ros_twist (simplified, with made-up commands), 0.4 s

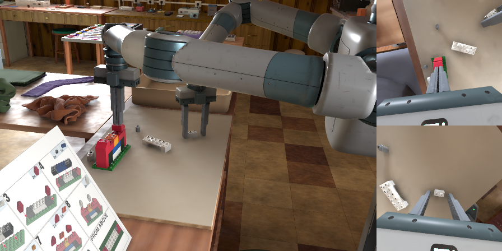R 526 -168 32, 1 0 -100, -80 -60 -1, 58. L 734 -9 115, 1 3 -100, -100 -6 -1, 3. Base. Camera 254 974 580, 23 -89 -41, -96 -26 3

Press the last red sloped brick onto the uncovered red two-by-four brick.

right_twist: {linear: {x: 0.003, y: 0.000, z: -0.002}, angular: {x: 0.00, y: 0.00, z: 0.00}}
right_gripper: {position: 0.058}
left_twist: {linear: {x: 0.003, y: -0.001, z: 0.068}, angular: {x: 0.00, y: 0.00, z: 0.00}}
left_gripper: {position: 0.006}
cmd_vel: {linear: {x: 0.000, y: 0.000}, angular: {z: 0.000}}
